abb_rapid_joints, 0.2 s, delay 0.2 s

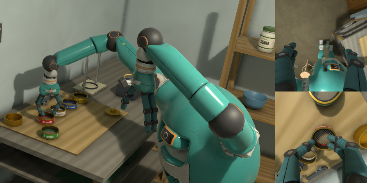R joints 62 113 -63 92 111 -69 8, 381 -594 862, -4 -1 -100, 98 -21 -3, 33, tips 0 -25 146, 12 25 146, -12 24 147. L joints 140 60 -67 90 -57 115 -18, 423 121 1205, 0 0 -100, 0 -100 0, 126, tips 0 75 145, 12 -74 147, -12 -74 147. Torso joints 411. Base. Camera 1132 1057 1774, -55 -74 -39, -83 54 15
T_ROB_R: MoveAbsJ [61.7,113.1,-62.8,91.7,110.6,-69.0,8.3], vmax, fine, tool0;
T_ROB_R: g_MoveTo 32.6;
T_ROB_R: Set_thumb [0.0,-25.2,145.6];
T_ROB_R: Set_index [11.5,24.7,146.5];
T_ROB_R: Set_middle [-11.5,24.2,146.7];
T_ROB_L: MoveAbsJ [140.1,60.0,-66.6,90.0,-56.9,115.0,-18.3], vmax, fine, tool0;
T_ROB_L: g_MoveTo 126.1;
T_ROB_L: Set_thumb [0.0,75.1,145.4];
T_ROB_L: Set_index [11.5,-74.0,146.6];
T_ROB_L: Set_middle [-11.5,-74.0,146.6];
Set_torso [410.6];
Set_base [0.0,0.0,0.0];

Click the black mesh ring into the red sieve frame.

T_ROB_R: MoveAbsJ [59.0,118.5,-66.1,98.5,113.4,-62.9,7.8], vmax, fine, tool0;
T_ROB_R: g_MoveTo 11.9;
T_ROB_R: Set_thumb [0.0,-16.8,143.3];
T_ROB_R: Set_index [11.5,17.7,145.0];
T_ROB_R: Set_middle [-11.5,17.2,145.1];
T_ROB_L: MoveAbsJ [140.1,60.0,-66.6,89.9,-56.9,115.0,-18.4], vmax, fine, tool0;
